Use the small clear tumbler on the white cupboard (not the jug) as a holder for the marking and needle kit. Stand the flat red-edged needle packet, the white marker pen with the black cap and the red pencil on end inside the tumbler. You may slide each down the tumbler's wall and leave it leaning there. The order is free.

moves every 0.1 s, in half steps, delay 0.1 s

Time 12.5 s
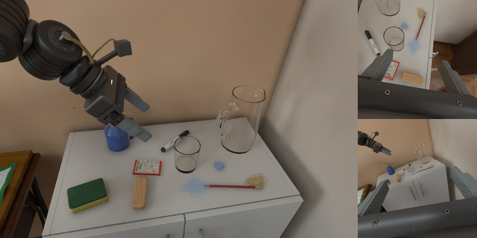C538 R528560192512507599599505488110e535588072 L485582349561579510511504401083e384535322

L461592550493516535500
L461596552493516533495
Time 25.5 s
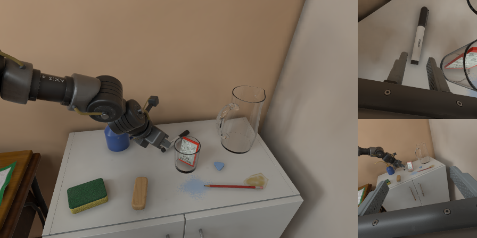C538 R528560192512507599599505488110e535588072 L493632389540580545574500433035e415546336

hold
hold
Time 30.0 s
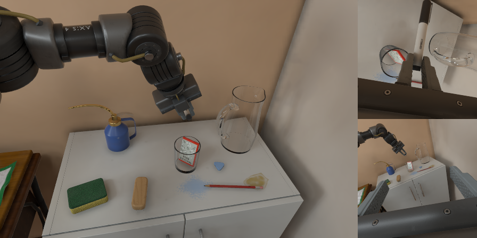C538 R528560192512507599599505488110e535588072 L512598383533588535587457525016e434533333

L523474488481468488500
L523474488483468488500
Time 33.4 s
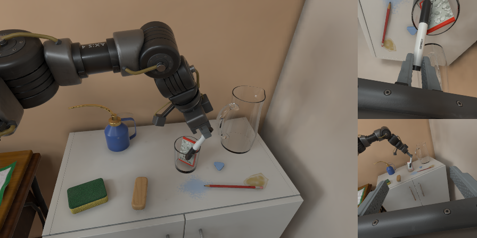C538 R528560192512507599599505488110e535588072 L523608371543588520479489597016e435546337

L488522499
L492516499
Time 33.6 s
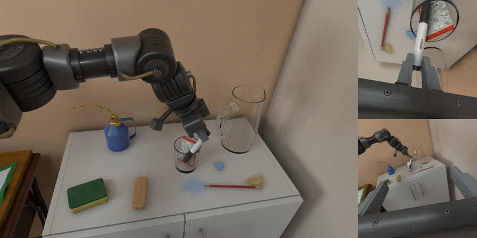C538 R528560192512507599599505488110e535588072 L522610371543588520479489597016e434548338

L496508500
L498504500
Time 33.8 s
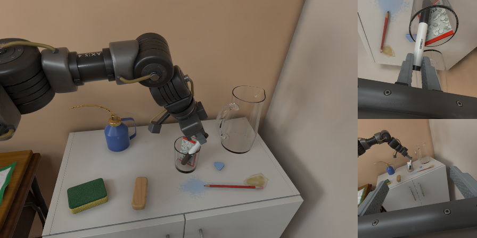C538 R528560192512507599599505488110e535588072 L521612371543588520479489597016e433548338

hold
hold
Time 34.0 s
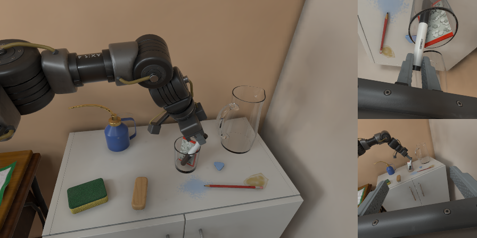C538 R528560192512507599599505488110e535588072 L521612371543588520479489597016e433548338

hold
L500498500500500500520
hold
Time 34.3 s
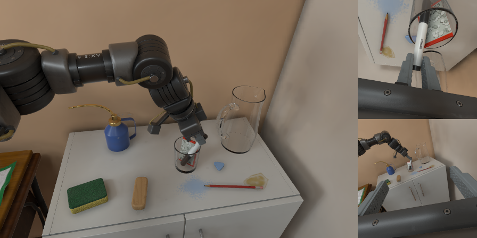C538 R528560192512507599599505488110e535588072 L521612371543588520479489597016e433548338

hold
hold
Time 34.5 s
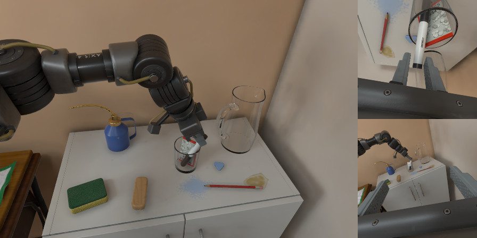C538 R528560192512507599599505488110e535588072 L521612371543588520479489597036e433548338

hold
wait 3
L493476495
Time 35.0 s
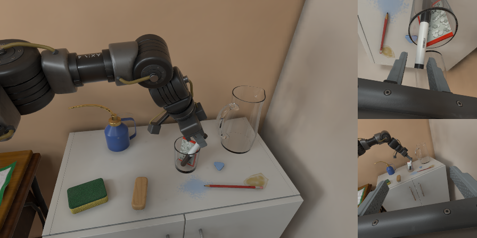C538 R528560192512507599599505488110e535588072 L521612371543588520479489597036e433548338

L491454487e490494499
L507454465498502500500e504486498
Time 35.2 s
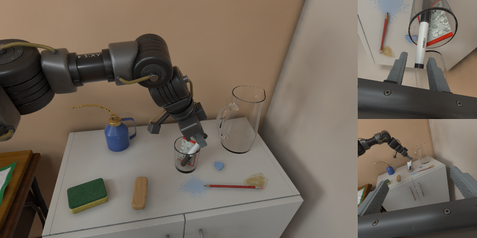C538 R528560192512507599599505488110e535588072 L520609371543588520479489597036e432548338

L527480447496506504496
L545526446493514509500
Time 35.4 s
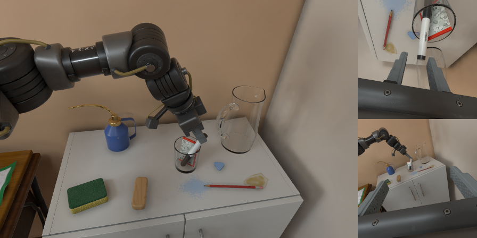C538 R528560192512507599599505488110e535588072 L521605367544588519479490597036e434545337

L554566451489520511495
L553588461487522511500
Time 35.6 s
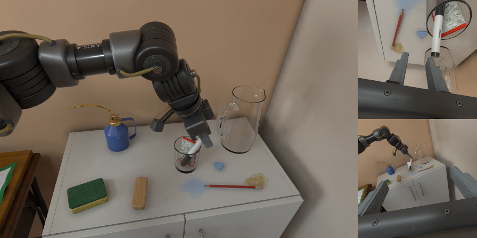C538 R528560191512507599599505488110e535588072 L526608361541590514485492599028e440544336

L547592467487520511500
L536582477491516509500
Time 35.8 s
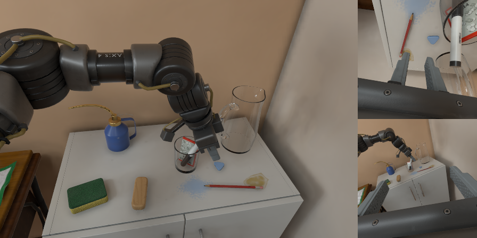C538 R528560192512507599599505488110e535588072 L532618357538592507493496600028e449544335

L526570481493514507500
L517556490e539506490
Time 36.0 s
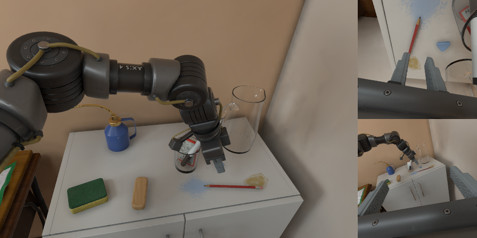C538 R528560192512507599599505488110e535588072 L535626355535594502498498600028e454545334

L512544497e529500491
L506524499e516498495
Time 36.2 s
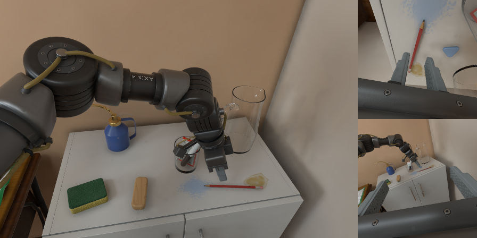C538 R528560192512507599599505488110e535588072 L537631354534594500501500600028e458545333

hold
hold
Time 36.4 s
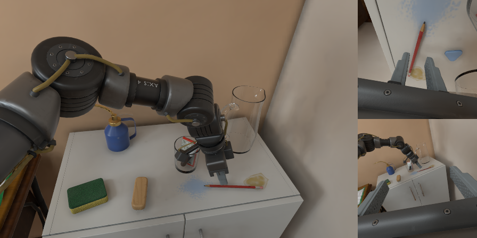C538 R528560192512507599599505488110e535588072 L537633354534594500501500600028e458545333

L500498500500500500500
L500500500
